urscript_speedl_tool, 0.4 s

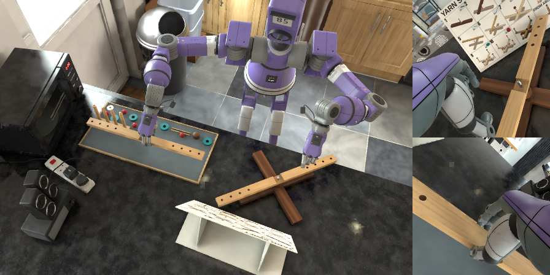R -238 1247 843, -6 100 2, -32 0 -95, 30, tips 15 25 124, 23 69 125, 6 69 126, -10 42 56. L 397 1153 690, 0 100 0, 35 0 94, 33, tips 17 -15 111, 15 -82 115, 6 -43 81, -10 -39 69. Base. Camera 1345, 1 82 57, 100 -1 0

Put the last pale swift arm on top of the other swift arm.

speedl(in_tool([0.000, 0.000, 0.000, 0.00, 0.00, 0.00]), a=5) # right
rq_move(216) # right
set_thumb([0.000, 0.000, 0.000]) # right
set_index([0.000, 0.000, 0.000]) # right
set_middle([0.000, 0.000, 0.000]) # right
set_ring([0.000, 0.000, 0.000]) # right
speedl(in_tool([0.000, 0.000, 0.000, 0.00, 0.00, 0.00]), a=5) # left
rq_move(0) # left
set_thumb([-0.002, 0.050, 0.010]) # left
set_index([0.011, -0.041, 0.006]) # left
set_middle([-0.002, -0.132, 0.079]) # left
set_ring([-0.005, -0.154, 0.108]) # left
set_base([0.000, 0.000, 0.000])
